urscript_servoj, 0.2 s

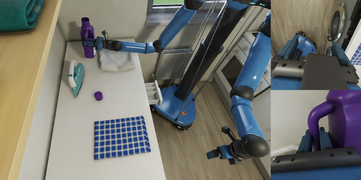R joints 46 19 82 -61 -12 -120, 536 -740 222, 56 -82 9, -83 -56 -1, 24. L joints 10 50 65 0 -115 28, 679 314 185, 0 0 -100, 61 -79 0, 94. Torso joints 755. Camera 1021 21 907, -46 -29 -84, -59 80 5
servoj([0.7977, 0.3355, 1.4295, -1.0633, -0.2009, -2.0924]) # right
rq_move(190) # right
servoj([0.1669, 0.8782, 1.1341, -0.0012, -2.0079, 0.4939]) # left
rq_move(0) # left
set_torso([0.755])

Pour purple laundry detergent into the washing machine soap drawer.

servoj([0.7074, 0.2413, 1.6146, -0.9794, -0.3286, -2.1973]) # right
rq_move(251) # right
servoj([0.1686, 0.8749, 1.1410, 0.0000, -2.0105, 0.4926]) # left
